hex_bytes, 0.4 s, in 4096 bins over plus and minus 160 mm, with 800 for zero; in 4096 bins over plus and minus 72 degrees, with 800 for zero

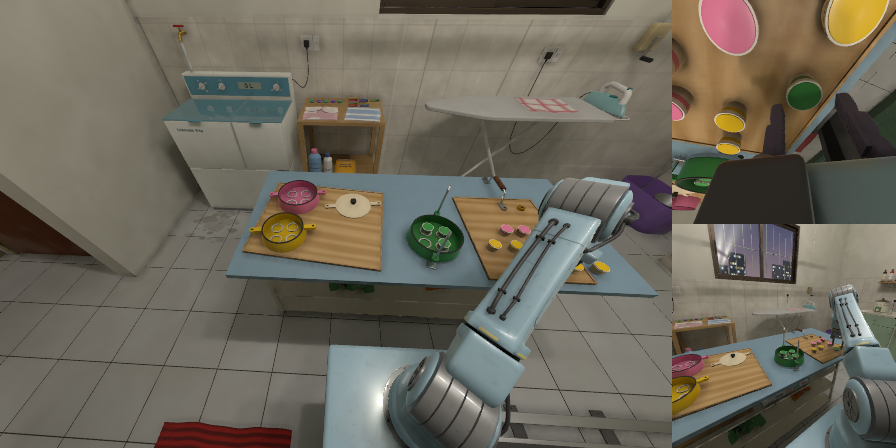R 704 610 422, 1 100 0, 50 -1 -86, 51. Base. Camera 674, 0 74 67, 100 0 0

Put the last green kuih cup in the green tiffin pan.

7FA80F92B8077F380E4A0800800800
